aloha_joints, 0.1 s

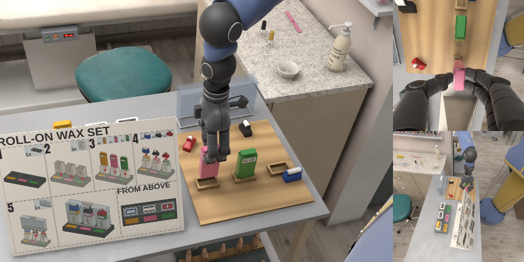R joints 99 29 -117 120 -66 -3 27, 608 -88 1011, -2 2 -100, -87 48 3, 19, tips 0 -20 176, 15 21 178, -15 21 177. Torso joints 873. Base. Camera 119 511 1831, 48 -53 -70, -71 -71 5
[1.730, 0.510, -2.037, 2.090, -1.153, -0.047, 0.467, 0.12, 0.000, -0.020, 0.176, 0.015, 0.021, 0.178, -0.015, 0.021, 0.177, 0.873, 0.000, 0.000, 0.000]

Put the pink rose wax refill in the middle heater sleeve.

[1.823, 0.522, -2.002, 2.130, -1.190, 0.049, 0.500, 0.03, 0.000, 0.005, 0.164, 0.015, 0.001, 0.170, -0.015, 0.001, 0.170, 0.871, 0.000, 0.000, 0.000]
